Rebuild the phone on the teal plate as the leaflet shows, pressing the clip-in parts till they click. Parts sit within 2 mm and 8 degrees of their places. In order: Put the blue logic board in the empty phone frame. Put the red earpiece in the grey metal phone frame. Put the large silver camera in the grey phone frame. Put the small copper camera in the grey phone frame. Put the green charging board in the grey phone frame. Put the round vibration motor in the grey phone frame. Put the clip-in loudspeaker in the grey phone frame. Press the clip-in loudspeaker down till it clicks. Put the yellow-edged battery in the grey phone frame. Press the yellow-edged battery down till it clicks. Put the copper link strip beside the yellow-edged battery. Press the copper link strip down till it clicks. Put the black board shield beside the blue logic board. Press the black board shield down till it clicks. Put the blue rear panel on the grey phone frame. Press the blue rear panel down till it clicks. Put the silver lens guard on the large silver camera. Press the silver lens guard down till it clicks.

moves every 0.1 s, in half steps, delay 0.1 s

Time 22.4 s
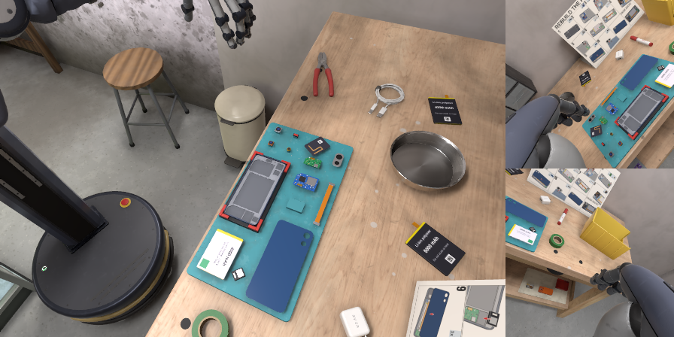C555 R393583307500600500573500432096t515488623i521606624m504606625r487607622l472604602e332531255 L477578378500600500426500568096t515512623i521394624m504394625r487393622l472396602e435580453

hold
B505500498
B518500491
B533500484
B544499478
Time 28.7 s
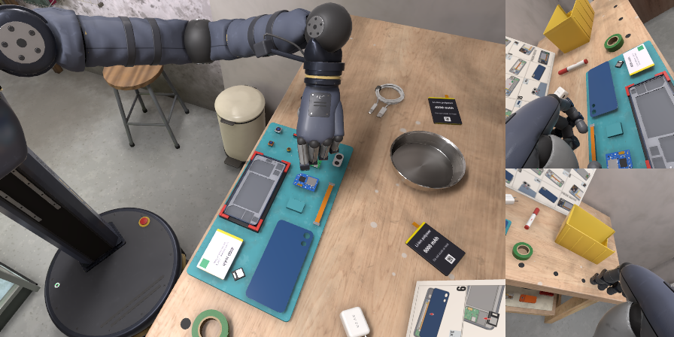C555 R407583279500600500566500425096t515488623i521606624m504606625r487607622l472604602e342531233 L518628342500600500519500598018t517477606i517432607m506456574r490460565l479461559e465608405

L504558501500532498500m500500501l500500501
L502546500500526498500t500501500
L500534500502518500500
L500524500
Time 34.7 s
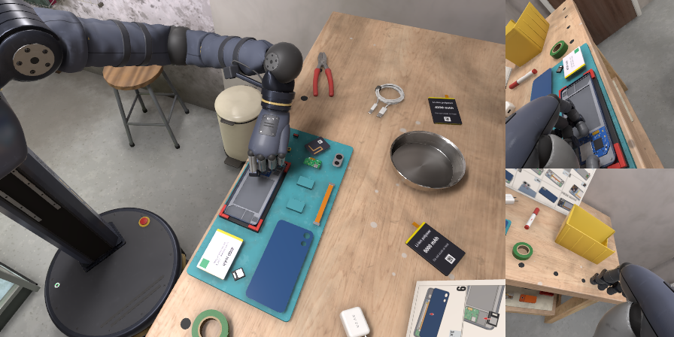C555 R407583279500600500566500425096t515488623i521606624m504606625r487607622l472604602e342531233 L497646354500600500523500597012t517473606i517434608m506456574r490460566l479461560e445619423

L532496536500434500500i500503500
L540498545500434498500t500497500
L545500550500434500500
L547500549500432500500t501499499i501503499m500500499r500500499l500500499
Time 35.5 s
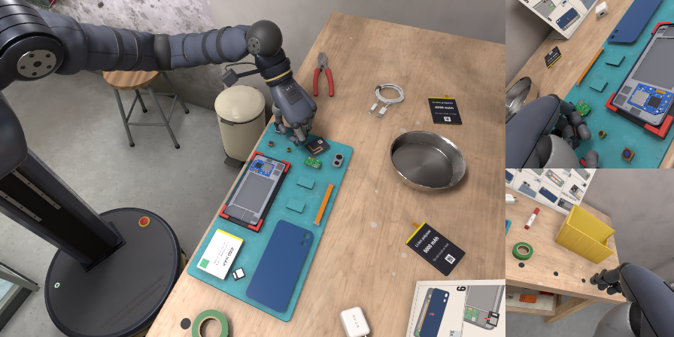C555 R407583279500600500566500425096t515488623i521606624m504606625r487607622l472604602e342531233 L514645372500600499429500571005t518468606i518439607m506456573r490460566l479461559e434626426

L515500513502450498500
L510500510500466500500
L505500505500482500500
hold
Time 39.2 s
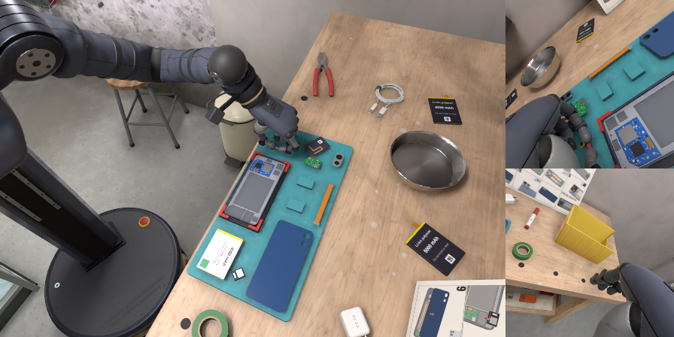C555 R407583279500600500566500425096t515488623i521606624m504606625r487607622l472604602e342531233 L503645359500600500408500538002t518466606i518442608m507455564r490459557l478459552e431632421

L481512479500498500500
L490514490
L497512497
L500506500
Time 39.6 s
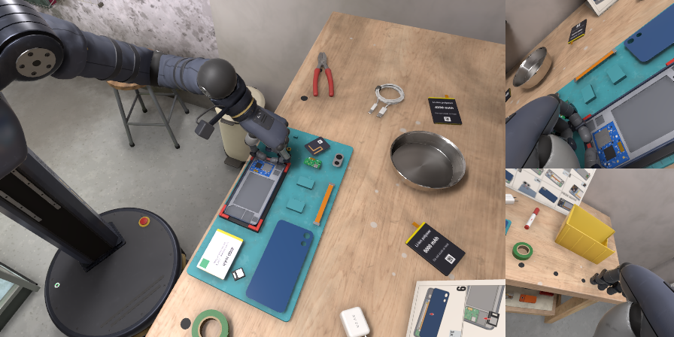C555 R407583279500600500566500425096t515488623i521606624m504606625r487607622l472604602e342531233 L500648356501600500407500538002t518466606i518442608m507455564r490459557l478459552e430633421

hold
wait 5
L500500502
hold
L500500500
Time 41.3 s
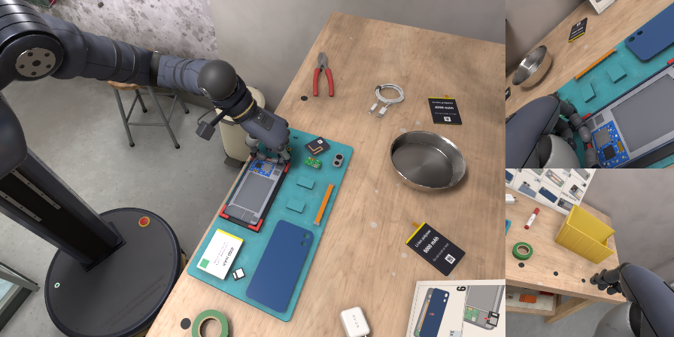C555 R407583279500600500566500425096t515488623i521606624m504606625r487607622l472604602e342531233 L500648356500600500407500537003t518467606i518441608m507455564r490459557l478459552e429634421

Lt500501500i500498500m500501504r500500503l500501503
Lt500499500m500501505r500501504l500501504
Lt500499500r500500503
L500492500r500500502
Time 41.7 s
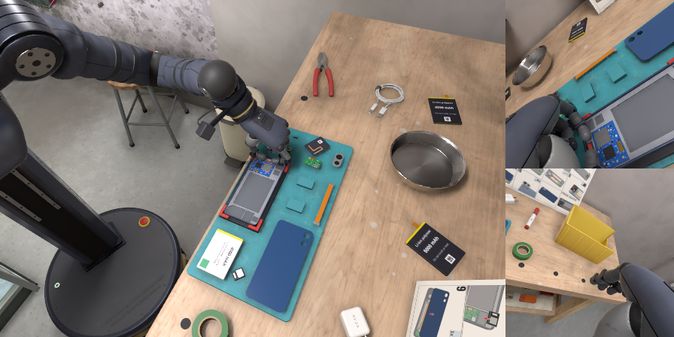C555 R407583279500600500566500425096t515488623i521606624m504606625r487607622l472604602e342531233 L500648356500600500407500537004t518467606i518440608m507457568r490460561l478460555e429634421

L501484504t500502500i500498500
L506482517500502500500m500500502r500500502l500500501
L510486537m500500504r500500502l500500502
L515492562500504500500m500500504r500500502
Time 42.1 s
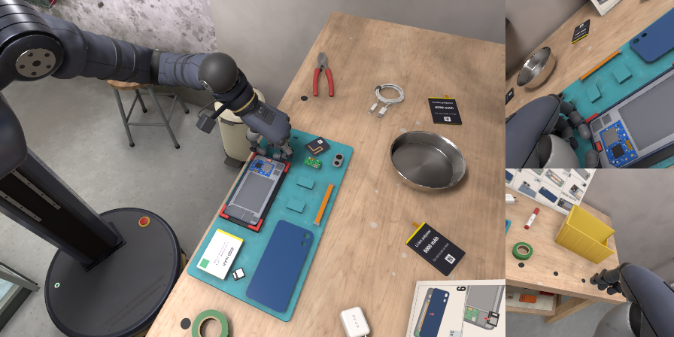C555 R407583279500600500566500425096t515488623i521606624m504606625r487607622l472604602e342531233 L502645360500600500407500538006t518468606i518438608m507457571r490459563l478460557e429632422

L519496578500504500500m500500503r500500502
L518498574500504500500r500500502l501500501
L515500560500504500500
L511500543500504500500m500500501r500500501
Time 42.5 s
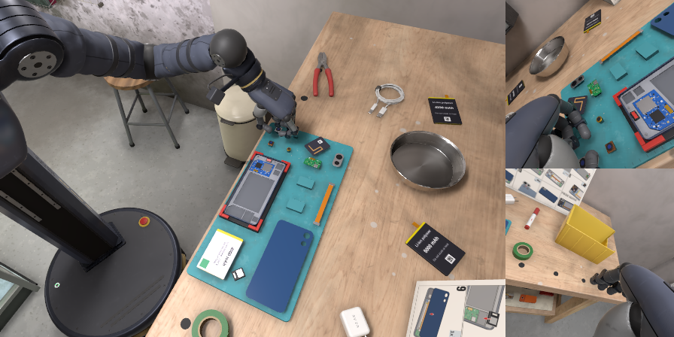C555 R407583279500600500566500425096t515488623i521606624m504606625r487607622l472604602e342531233 L505645376500600500409501541006t518469606i518438608m507457574r490459565l479460558e424631426

L508500527l500501501
L503500514
hold
L500500500
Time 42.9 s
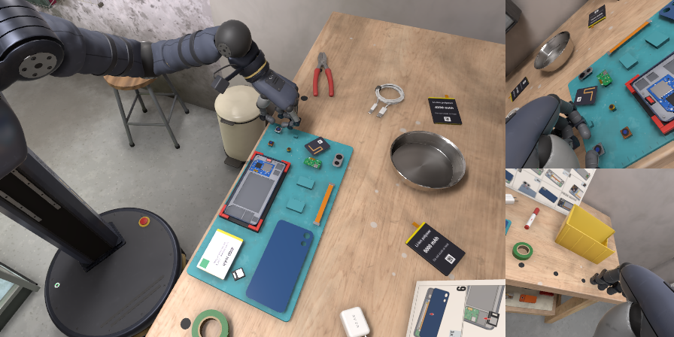C555 R407583279500600500566500425096t515488623i521606624m504606625r487607622l472604602e342531233 L506645380500600500409500542006t518469606i518438608m507457574r490460566l478461559e423631427

hold
L499500496
L498500482
L496500462
L493500436
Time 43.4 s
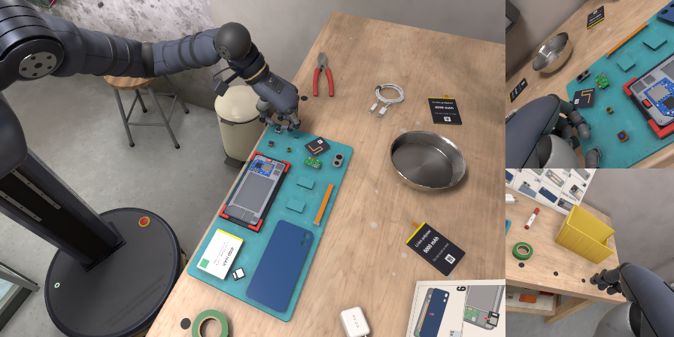C555 R407583279500600500566500425096t515488623i521606624m504606625r487607622l472604602e342531233 L506645376500600500409500542006t518469606i518438608m507457574r490460566l478461559e424631426

L488502417e534496487
L488504417
L491504428
L494508454
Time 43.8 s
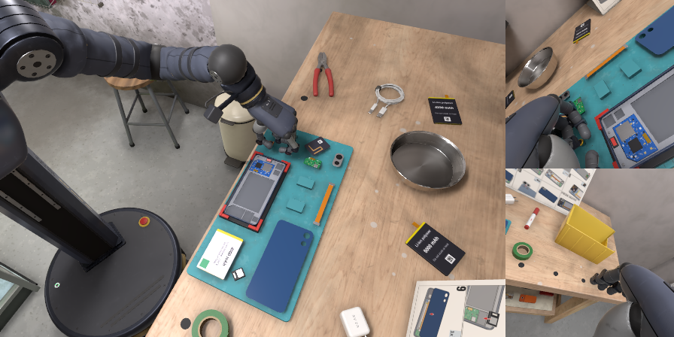C555 R407583279500600500566500425096t515488623i521606624m504606625r487607622l472604602e342531233 L504646358500600500409500542006t518469606i518438608m507457574r490460566l478461559e432630422

L495510477
L498508492
L500502498
hold
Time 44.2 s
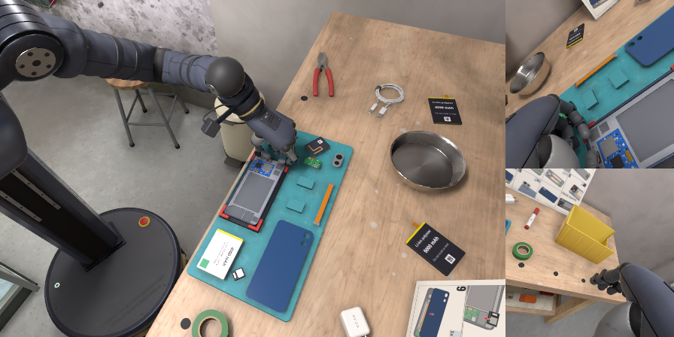C555 R407583279500600500566500425096t515488623i521606624m504606625r487607622l472604602e342531233 L503647355500600500409500542006t518469606i518438608m507457574r490460566l478461559e433631421

hold
L500506500
L500510500
hold
hold
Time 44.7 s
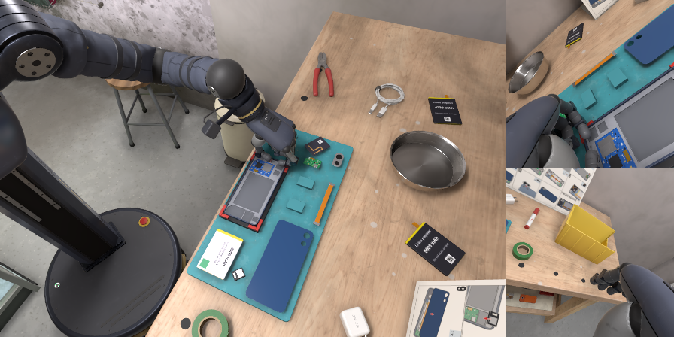C555 R407583279500600500566500425096t515488623i521606624m504606625r487607622l472604602e342531233 L503648355500600500409501542006t518468606i518438608m507457574r490460566l478461559e432631421

L500502498i499500500
L497502497
L499500496
L499500496i500499500
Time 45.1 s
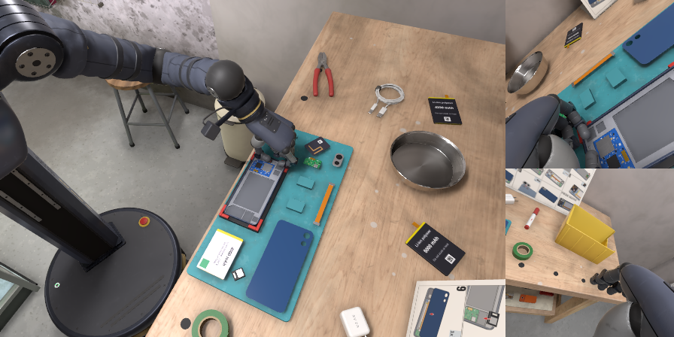C555 R407583279500600500566500425096t515488623i521606624m504606625r487607622l472604602e342531233 L503649355500600500409500542006t518469606i518438608m507457574r490460566l478461559e432632421

hold
hold
L500494500
L500488502
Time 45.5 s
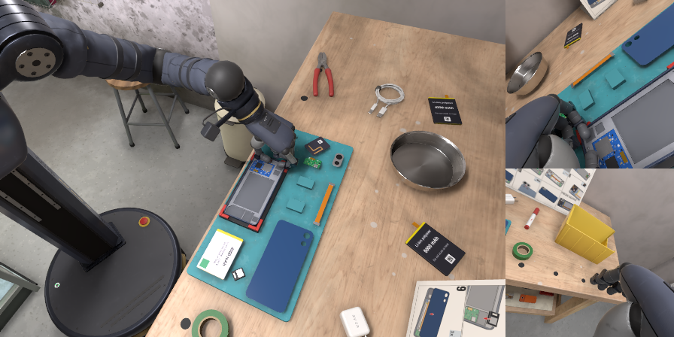C555 R407583279500600500566500425096t515488623i521606624m504606625r487607622l472604602e342531233 L503648354500600500409500542007t518469606i518437607m507457574r490460566l478461559e433631421

L504482509
L507482515
L506486517
L505488515
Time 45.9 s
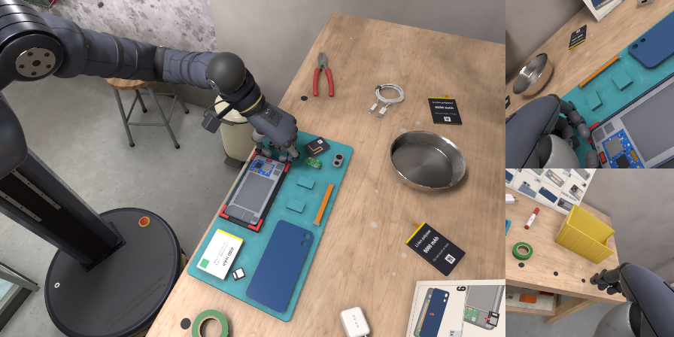C555 R407583279500600500566500425096t515488623i521606624m504606625r487607622l472604602e342531233 L504645357500600500409501542007t518469606i518437608m507457574r490460566l478461559e433630422

L504494509
hold
hold
hold
L501500514
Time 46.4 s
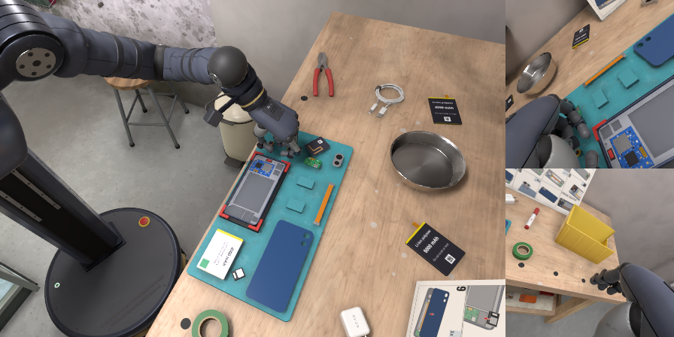C555 R407583279500600500566500425096t515488623i521606624m504606625r487607622l472604602e342531233 L505644358500600500409500542007t518469606i518437608m507457574r490460566l478461559e433630422

L503500532
L503504554500502500500
L504506569
L504504569
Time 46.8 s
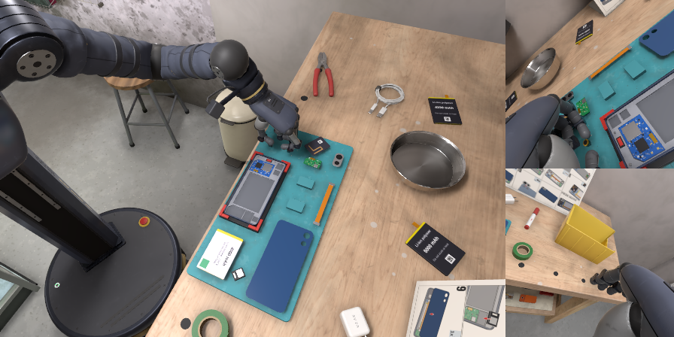C555 R407583279500600500566500425096t515488623i521606624m504606625r487607622l472604602e342531233 L506644367500600500409500542007t518469606i518437608m507457574r490460566l478461559e427630425

L504500558
L505500542
L502500526
L501500512
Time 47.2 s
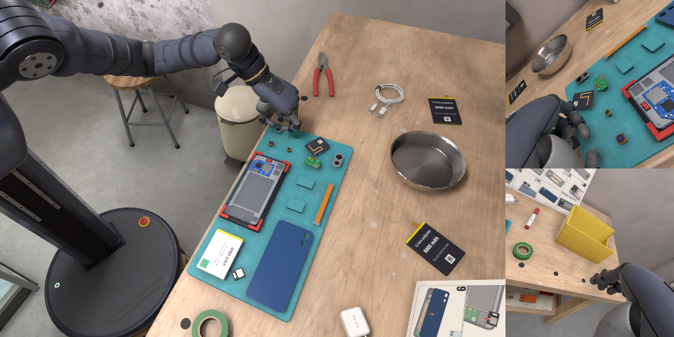C555 R407583279500600500566500425096t515488623i521606624m504606625r487607622l472604602e342531233 L506645378500600499410500543007t518469606i518437608m507457574r490460566l478461559e423630427

hold
hold
hold
hold
L500510500
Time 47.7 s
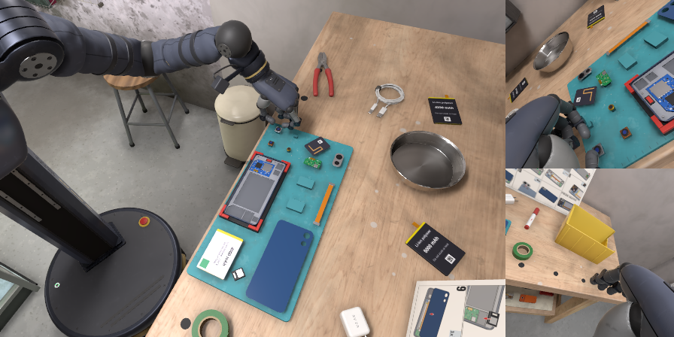C555 R407583279500600500566500425096t515488623i521606624m504606625r487607622l472604602e342531233 L507645379500600500409500542007t518469606i518437608m507457574r490460566l478461559e423630428

L500518500
L498520500
L498516500
L500510500
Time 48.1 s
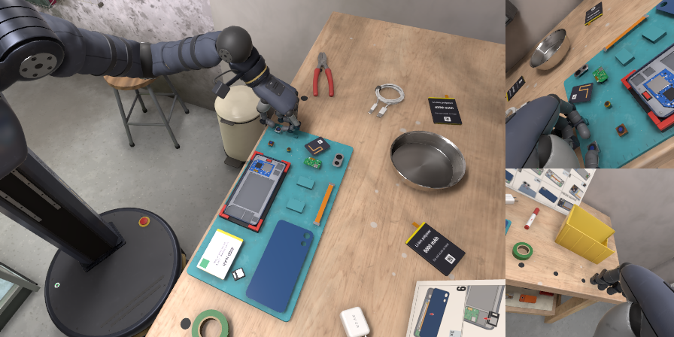C555 R407583279500600500566500425096t515488623i521606624m504606625r487607622l472604602e342531233 L506649379500600500409500543007t518469606i518437608m507457574r490460566l478461559e421632427

L500506500
L500504500
hold
hold
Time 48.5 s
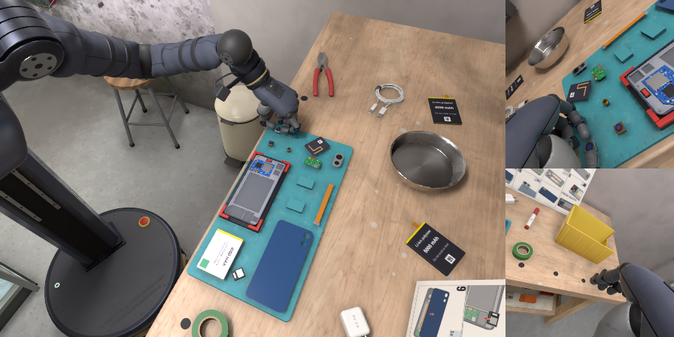C555 R407583279500600500566500425096t515488623i521606624m504606625r487607622l472604602e342531233 L507650380500600500409500542007t518469606i518437608m507457574r490460566l478461559e421632427

Lt499496500i500504500
Lt500495500
Li501505500
Lt500499500i500502500
Lt500501499i500502499m500500499
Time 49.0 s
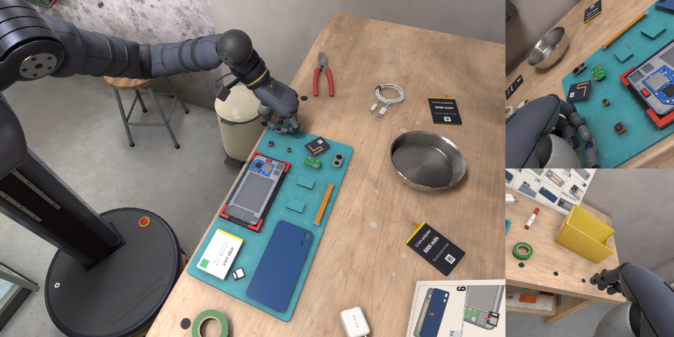C555 R407583279500600500566500425096t515488623i521606624m504606625r487607622l472604602e342531233 L507650379500600500409500542002t518466607i518440608m507457574r490460566l478461559e421632427

Lt500498498i500504498m500500497r500500497l501500498
Li501503498
Lt501496498i501504498m500500497r500500497l501500497
Lm500500497r500500497
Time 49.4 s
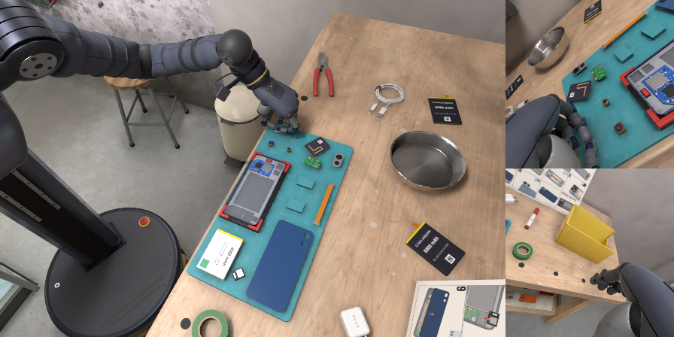C555 R407583279500600500566500425096t515488623i521606624m504606625r487607622l472604602e342531233 L507650379500600500409500543003t517466606i518441608m507457572r490460563l479461557e421632427

Lm500500497l500500498
Lm500500497r500500497l500500498
Lm500500497l500499498
L500492498
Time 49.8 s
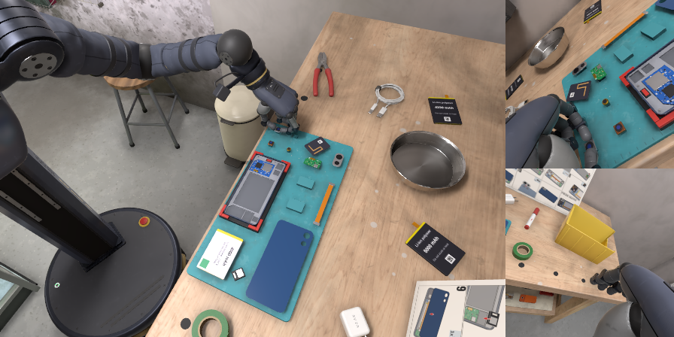C555 R407583279500600500566500425096t515488623i521606624m504606625r487607622l472604602e342531233 L507650379500600500409500542003t518466606i519441608m507457568r490460560l479461554e421632427

L499482496m500499498r500499498l500499498
L500478482
L500480461500498500500
L500488433500496500500m500500499r500499499
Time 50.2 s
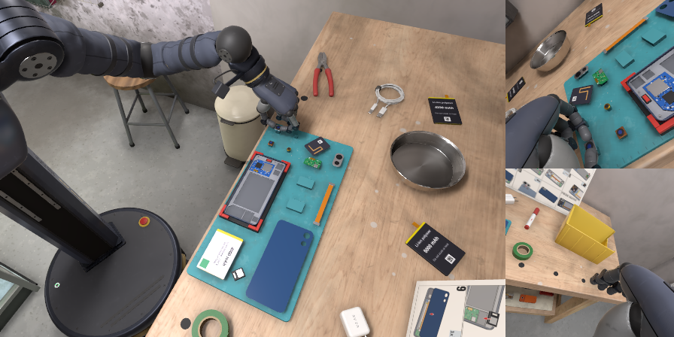C555 R407583279500600500566500425096t515488623i521606624m504606625r487607622l472604602e342531233 L507646377500600500409500542003t518466606i519441608m507456565r490459558l478459552e425631426

L499494410500494500500
L499500410
L498502423500496500500
L498506445500496500500
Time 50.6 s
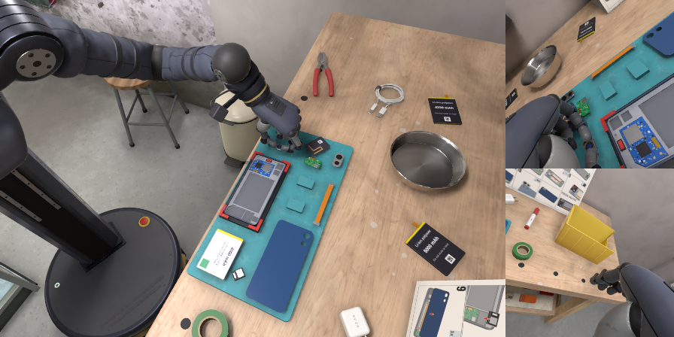C555 R407583279500600500566500425096t515488623i521606624m504606625r487607622l472604602e342531233 L506645358500600500408500539003t518466606i519441608m507456565r490458557l478459552e435630421

L499508465
L499510484
L499510496
L500508502
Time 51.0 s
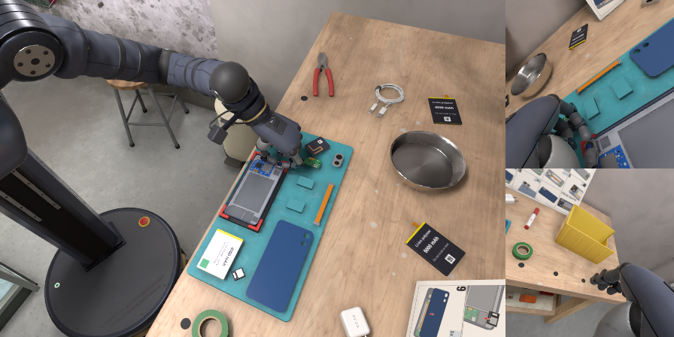C555 R407583279500600500566500425096t515488623i521606624m504606625r487607622l472604602e342531233 L506647352500600500407500538003t518466606i519441608m507456565r490458557l478459552e437631418

hold
hold
hold
Lt500498499i500502499
Lt500499500i500501500
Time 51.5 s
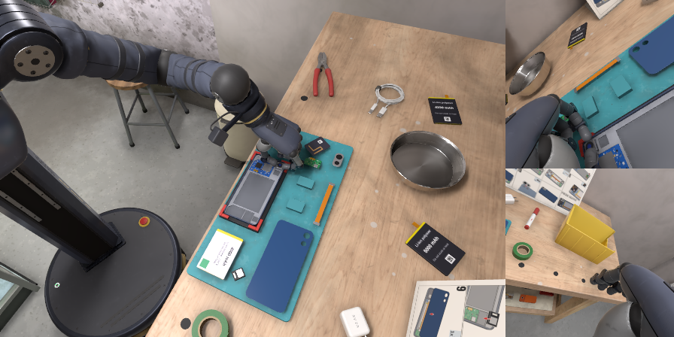C555 R407583279500600500566500425096t515488623i521606624m504606625r487607622l472604602e342531233 L506648352500600500407500538003t518466606i518441608m507456565r490458557l478459552e436631419

Lt500501500i500499500
hold
Lt500501500
Li500498500m500501504r500501503l500501502
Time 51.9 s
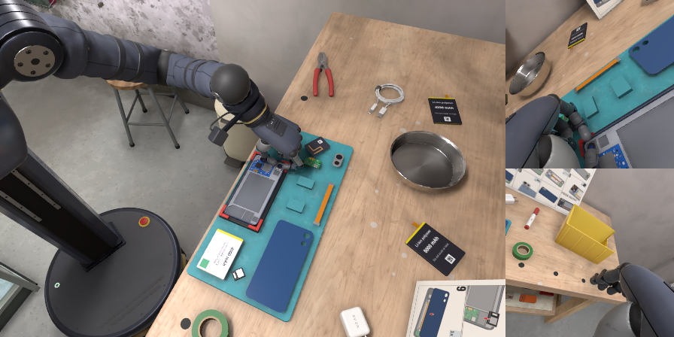C555 R407583279500600500566500425096t515488623i521606624m504606625r487607622l472604602e342531233 L506648352500600500407500538004t518467606i518440608m507456565r490458557l478459552e436631419

Lm500501506r500502503l501502503
L498494500r500502503
L498486502r500500502l500500502
L497484515m500500502r500499503l500500503
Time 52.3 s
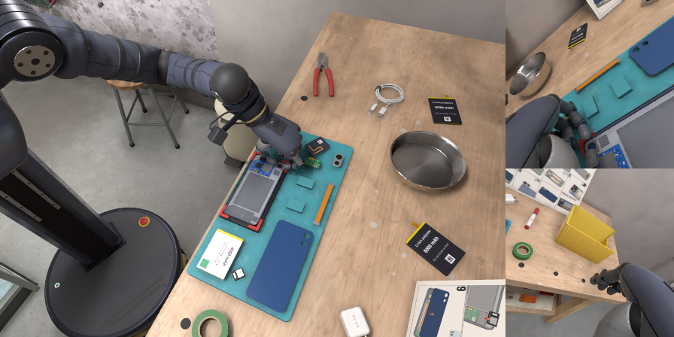C555 R407583279500600500566500425096t515488623i521606624m504606625r487607622l472604602e342531233 L506647352500600500407500538005t518468606i518438608m507457570r490460561l479461555e437631419

L491488537m500500503r500499503
L485494554500504500500i500501500r500500503l500500503
L481496565500506500500
L484498559500506500500m500500501r500500502
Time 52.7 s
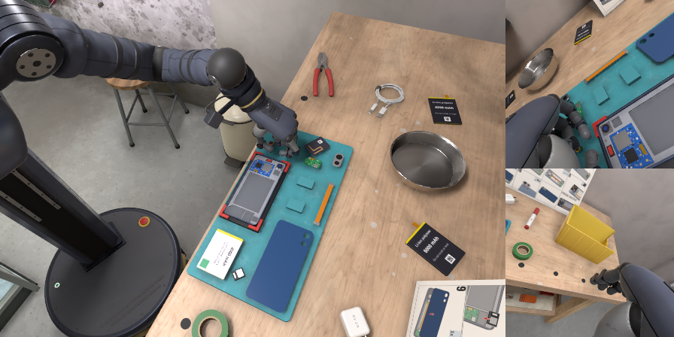C555 R407583279500600500566500425096t515488623i521606624m504606625r487607622l472604602e342531233 L503645363500600500408500540005t518468606i518439608m507457573r491460565l478461559e429631424

L489500543500506500500
L495500524
hold
hold
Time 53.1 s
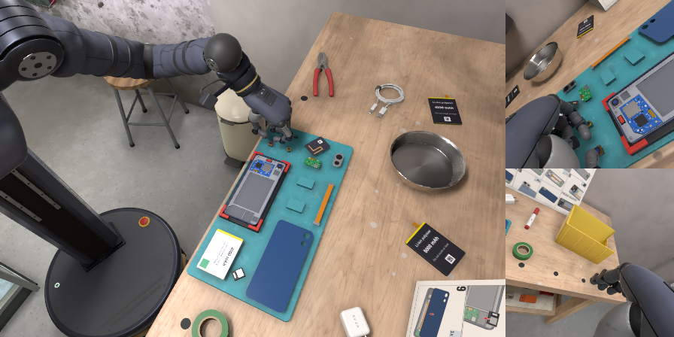C555 R407583279500600500566500425096t515488623i521606624m504606625r487607622l472604602e342531233 L502645369500600500410501543005t518468606i518439608m507457574r491459566l478461559e424631426

L500500500
hold
L500506500
L500516500
L500520500
L500518500
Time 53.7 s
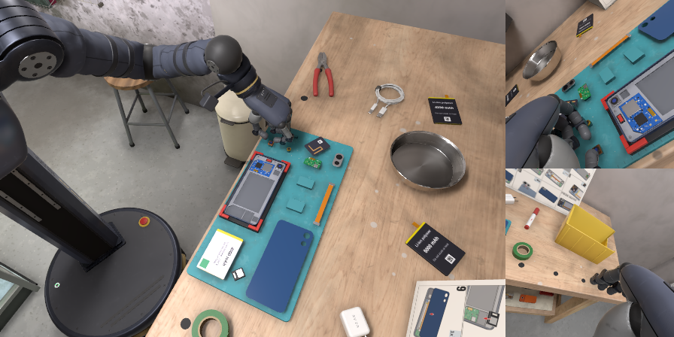C555 R407583279500600500566500425096t515488623i521606624m504606625r487607622l472604602e342531233 L502647369500600500409500542005t518468606i518439608m507457574r491459566l478461559e423632426

L500512500500498500500
L498508500
L498506500
hold
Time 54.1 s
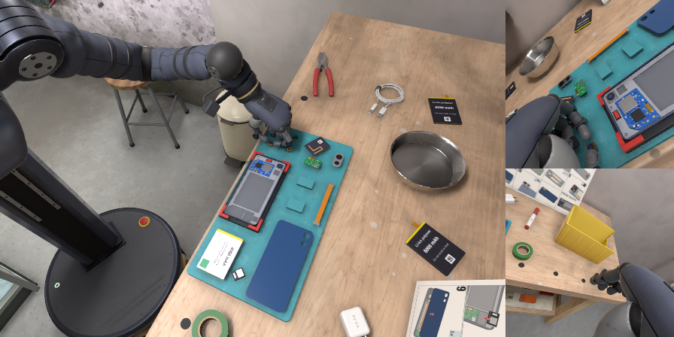C555 R407583279500600500566500425096t515488623i521606624m504606625r487607622l472604602e342531233 L502650369500600500409500542005t518468606i518439608m507457574r491459566l478461559e422633425

L500500500
Lt500496500i500504500
Lt499495500i500505500
Li500505500
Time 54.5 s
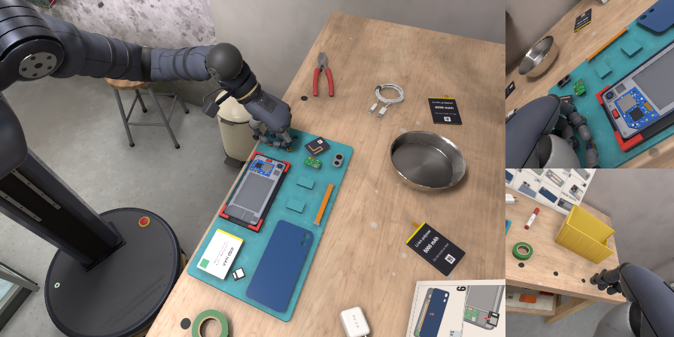C555 R407583279500600500566500425096t515488623i521606624m504606625r487607622l472604602e342531233 L502650369500600500409500542001t518465606i518442608m507457574r491459566l478461559e422633425

Lt500501500i500501500
Lt501500498i501503498
Lt501498497i501504497m500500497r500500497l501500498
hold
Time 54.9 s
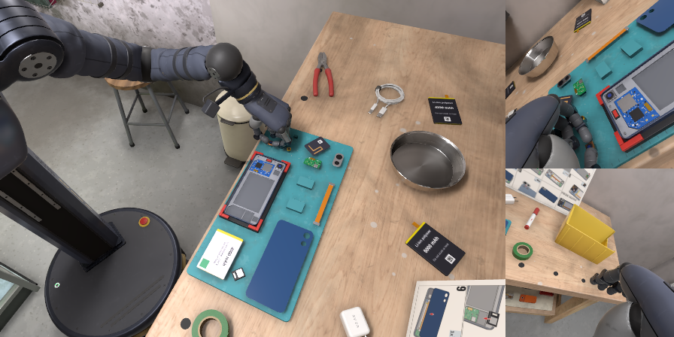C555 R407583279500600500566500425096t515488623i521606624m504606625r487607622l472604602e342531233 L502650369500600500409500542001t518466606i519443608m507457573r491459565l479461559e422633425

Lt500496499m500500497l501499497
Lm500500497r499500497
Lm500500497l500500498
Lm500500497r500500497l500500498
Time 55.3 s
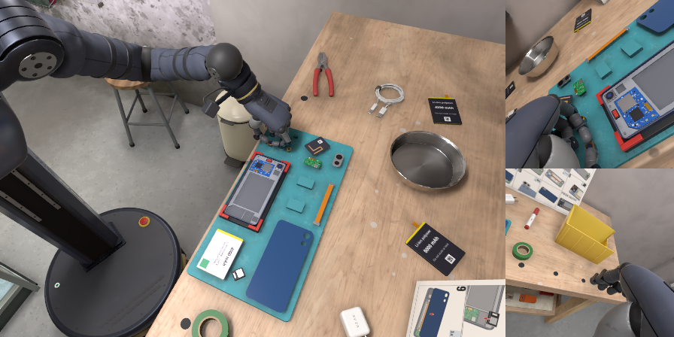C555 R407583279500600500566500425096t515488623i521606624m504606625r487607622l472604602e342531233 L502650369500600500409500542001t518466607i519443607m507457569r490459561l479460556e422633425

L500498500m500500497r500499497l500500498
L500492500
L499484496m500499498r500499498l500499498
L501480485
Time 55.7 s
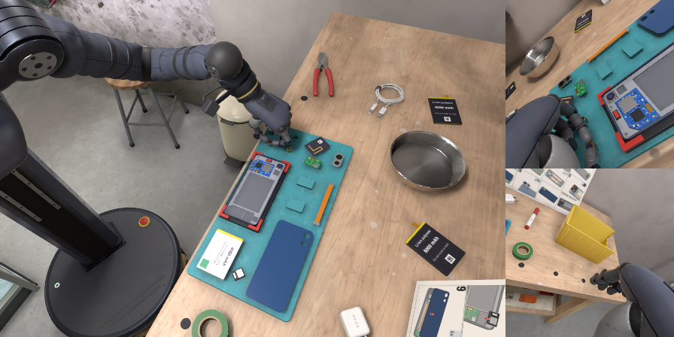C555 R407583279500600500566500425096t515488623i521606624m504606625r487607622l472604602e342531233 L502648369500600500409500542001t518466607i519443607m507457566r490459558l479460553e423633425

L504482471500498500500
L507488445500496500500
L509494427500496500500e555488478
L509498428500496500500
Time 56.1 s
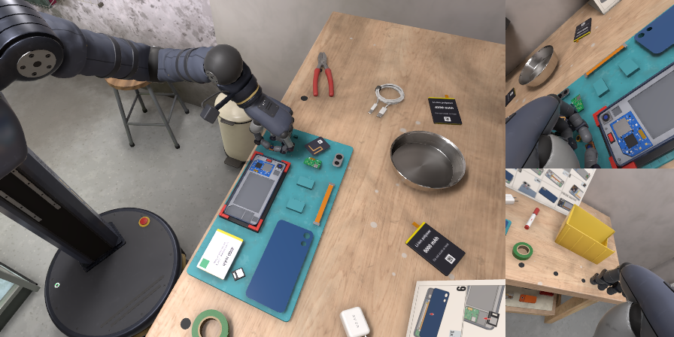C555 R407583279500600500566500425096t515488623i521606624m504606625r487607622l472604602e342531233 L503645358500600500408500540001t518466607i519443607m507456565r490458558l478459552e432631422

L508502441500496500500
L506506460
L503508475500498500500
L499510488
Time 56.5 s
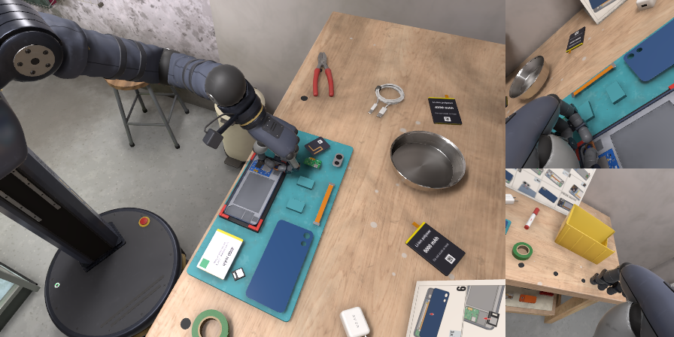C555 R407583279500600500566500425096t515488623i521606624m504606625r487607622l472604602e342531233 L505647348500600500407500537001t518466607i519443607m507456565r490458558l478459552e439630417

L499510496
hold
hold
hold
